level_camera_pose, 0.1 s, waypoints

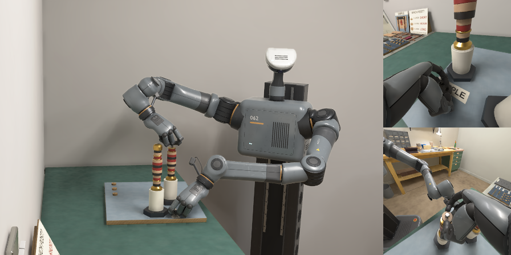R -55 410 1840, 30 88 38, 69 8 -72, 11, tips 17 27 108, 26 64 109, 6 45 65, -14 43 58. L -27 632 1721, -38 88 28, 46 -8 88, 11, tips 17 -27 107, 26 -64 109, 6 -44 66, -13 -42 59. Camera 648, 1 18 98, 100 -4 0
R486602710530588538569508428011t500500500i500500500m500500500r500500500 L493658680462588528546492588011t500500500i500500500m500500500r500500500

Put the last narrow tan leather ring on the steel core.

R486605710529588538569508429000t501502499i500496498 L493658680462588528546492588007t500499499i500506498
